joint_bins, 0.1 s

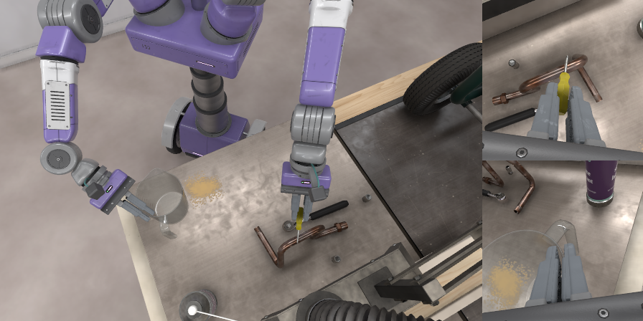R joints -15 80 -12 45 59 52 80, 644 143 143, 16 81 -57, 97 -23 -5, 7. L joints 38 29 9 93 138 -20 8, 530 489 200, 49 20 -85, 21 -97 -11, 14. Torso joints 325. Camera 717 411 830, -38 -13 -91, -34 94 0

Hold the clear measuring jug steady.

128 128 128 128 128 128 128 0 122 128 133 127 128 116 126 20 128
